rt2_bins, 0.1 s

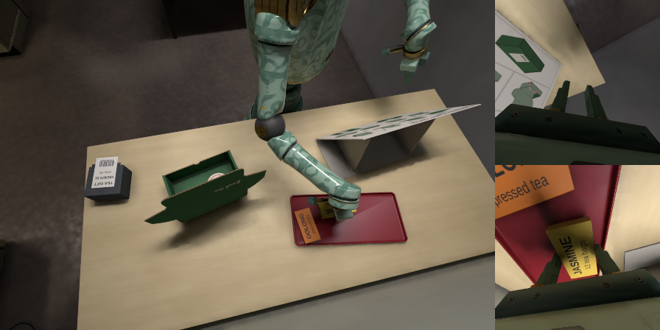R 453 -398 31, 18 19 -97, -72 70 0, 60. L 436 170 166, 40 22 -89, -7 97 21, 30. Base. Camera 279 -735 853, -20 33 -92, 83 56 2

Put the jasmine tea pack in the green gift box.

0 120 129 140 128 128 125 120 128 128 128 128 128 128 186 128 128 128
